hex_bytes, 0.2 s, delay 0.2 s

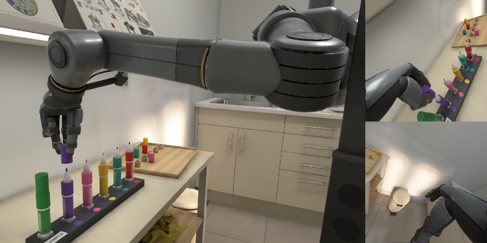R 445 76 1305, 0 100 1, -70 0 71, 96, tips 17 -13 122, 29 106 123, 6 107 125, -18 107 121. L -241 167 536, 0 100 -1, 69 0 -73, 14, tips 17 -32 123, 25 -63 125, 6 -62 124, -14 -43 56. Base. Camera 358, 1 18 98, 100 -4 0

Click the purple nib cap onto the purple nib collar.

800800800800800800000800800800800800800800800800800800800800800800800800800FFF800800800800800800800800800800800800800800800
